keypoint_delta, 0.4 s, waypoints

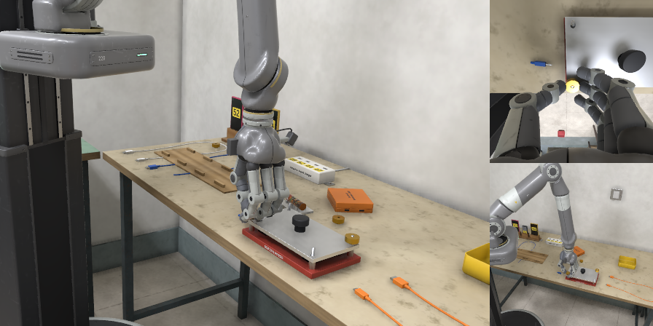R 37 393 963, 0 100 1, 54 0 -84, 22, tips 0 -22 175, 30 18 177, 0 24 178, -30 18 177. Base. Camera 458, 2 30 96, 100 -5 0

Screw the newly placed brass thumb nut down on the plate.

R502501501530499489467499509t500506498i500501500m500492498r500501500 B500500500
